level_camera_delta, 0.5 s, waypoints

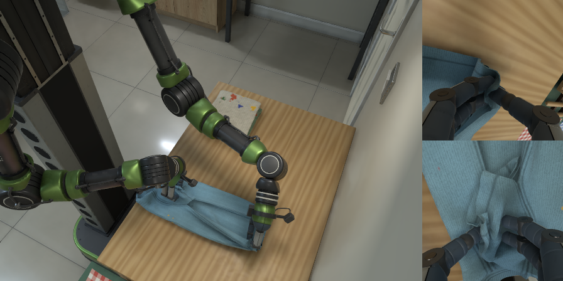R -119 1001 535, 0 100 0, -46 0 -89, 20, tips 0 -18 145, 12 19 146, -12 19 147. L 116 965 344, -17 92 -36, -11 -38 -92, 0, tips 0 3 140, 12 -6 145, -12 -8 145. Base. Camera 1805, 0 81 59, 100 1 0

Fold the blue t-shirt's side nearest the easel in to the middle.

R500501500500500500501t500500499i500500500m500500500 L508510516486506503500t500480488i500519490m500519490 B500500500
